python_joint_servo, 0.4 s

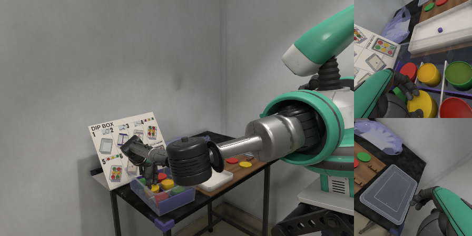R joints -32 57 63 140 73 -85 18, 354 -386 997, 1 -1 -100, 100 1 1, 66, tips 15 6 125, 24 88 126, 6 87 126, -10 40 66, -22 39 60. L joints 80 71 -81 82 115 -57 -55, 539 361 854, -2 1 -100, -57 82 2, 23, tips 15 -28 124, 24 -66 125, 6 -67 125, -10 -40 66, -21 -39 59. Torso joints 225. Base. Camera -222 845 1341, 74 -62 -24, -65 -76 -5
right.servo_j([-0.551, 0.986, 1.108, 2.443, 1.280, -1.483, 0.318])
right.gripper.move(0.066)
right.move_thumb(0.015, 0.006, 0.125)
right.move_index(0.024, 0.088, 0.126)
right.move_middle(0.006, 0.087, 0.126)
right.move_ring(-0.010, 0.040, 0.066)
right.move_little(-0.022, 0.039, 0.060)
left.servo_j([1.390, 1.233, -1.409, 1.427, 2.002, -0.996, -0.960])
left.gripper.move(0.023)
left.move_thumb(0.015, -0.028, 0.124)
left.move_index(0.024, -0.066, 0.125)
left.move_middle(0.006, -0.067, 0.125)
left.move_ring(-0.010, -0.040, 0.066)
left.move_little(-0.021, -0.039, 0.059)
torso.move(0.225)
base.move(0.000, 0.000, 0.000)

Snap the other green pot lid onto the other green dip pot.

right.servo_j([-0.551, 0.989, 1.106, 2.443, 1.279, -1.482, 0.319])
right.move_index(0.024, 0.087, 0.126)
right.move_little(-0.021, 0.039, 0.060)
left.servo_j([1.402, 1.239, -1.398, 1.435, 1.997, -1.016, -0.948])
left.move_thumb(0.015, -0.027, 0.125)
left.move_index(0.024, -0.066, 0.126)
left.move_middle(0.006, -0.066, 0.126)
left.move_ring(-0.010, -0.041, 0.066)
left.move_little(-0.021, -0.039, 0.060)
